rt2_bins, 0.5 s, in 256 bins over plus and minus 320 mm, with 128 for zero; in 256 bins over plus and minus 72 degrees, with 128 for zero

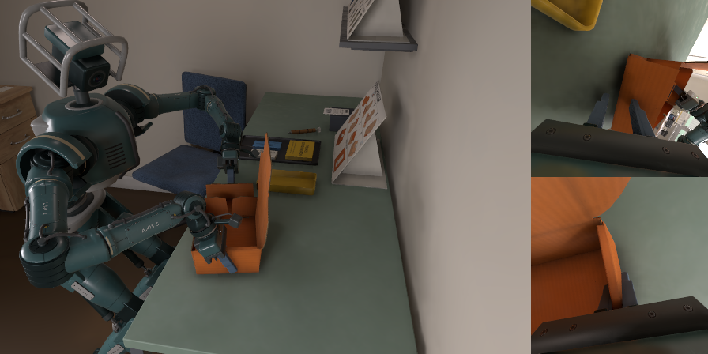R 505 -268 803, 43 8 -90, 18 -98 0, 9. L 431 68 817, 13 -70 -70, 12 -69 72, 36. Base. Camera 693 -1021 1506, -12 86 -50, 99 13 0

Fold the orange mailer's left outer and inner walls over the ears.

0 128 128 128 128 128 128 246 131 110 140 120 126 128 170 128 128 128
